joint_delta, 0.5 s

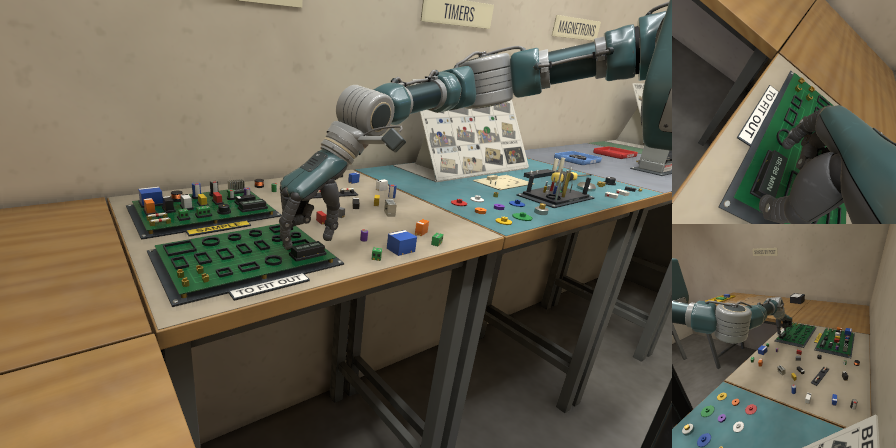R joints 74 -7 -94 71 68 -46 13, 484 306 897, 0 0 -100, 34 94 0, 37, tips 15 11 124, 14 83 125, 6 43 72, -10 41 62, -22 40 57. Torso joints 731. Base. Camera 77 780 1178, 55 -74 -38, -79 -61 5

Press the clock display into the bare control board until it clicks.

R498499499497500501499490t501510500i502490500m500501501r500499503l500499502 B500500500
